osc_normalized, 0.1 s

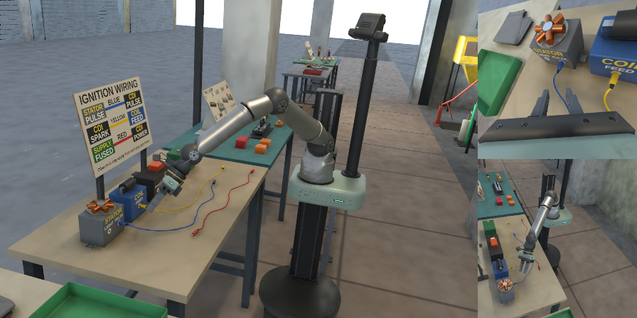R 659 -481 937, 53 -41 -74, -83 -45 -34, 32. Camera 1723 100 1585, -90 -25 -36, -29 96 6

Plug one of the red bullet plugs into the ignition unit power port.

[-0.046, 0.087, 0.003, -0.025, 0.049, 0.145, 0.34]
